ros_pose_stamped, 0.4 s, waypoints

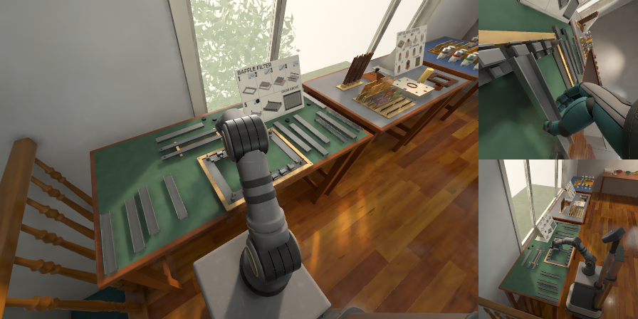R 436 -213 46, -38 0 -93, 0 -100 0, 30, tips 13 17 105, 17 60 105, 3 60 105. Base. Camera 7 119 652, 56 -33 -76, -51 -86 0
pose: {position: {x: 0.4364, y: -0.2126, z: 0.0464}, orientation: {x: -0.982, y: -0.001, z: 0.191, w: 0.001}}
gripper: {position: 0.0298}
thumb: {thumb_x: 0.0130, thumb_y: 0.0174, thumb_z: 0.1046}
index: {index_x: 0.0171, index_y: 0.0598, index_z: 0.1053}
middle: {middle_x: 0.0032, middle_y: 0.0597, middle_z: 0.1054}
base: {forward: 0.0000, left: 0.0000, turn_left: 0.000}

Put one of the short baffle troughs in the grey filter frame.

pose: {position: {x: 0.4367, y: -0.2140, z: 0.0365}, orientation: {x: -0.981, y: -0.014, z: 0.191, w: -0.002}}
gripper: {position: 0.0149}
thumb: {thumb_x: 0.0129, thumb_y: 0.0268, thumb_z: 0.1027}
index: {index_x: 0.0177, index_y: 0.0544, index_z: 0.1041}
middle: {middle_x: 0.0034, middle_y: 0.0556, middle_z: 0.1043}
base: {forward: 0.0001, left: 0.0000, turn_left: 0.000}
